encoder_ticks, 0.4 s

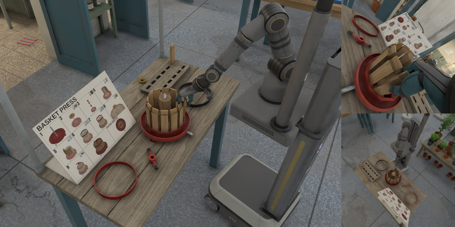R joints -66 18 -15 130 35 -9 -25, 333 323 143, 8 1 -100, 75 66 7, 10, tips 13 27 105, 18 49 106, 3 50 105. Torso joints 588. Base. Camera -333 1114 1108, 49 -52 -70, -73 -69 0
1296,2251,1880,3532,2443,1945,1764,10,13,27,105,18,49,106,3,50,105,588,0,0,2048

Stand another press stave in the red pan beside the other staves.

1352,2295,1906,3472,2429,2019,1768,0,13,32,104,18,44,104,3,49,105,588,0,0,2048
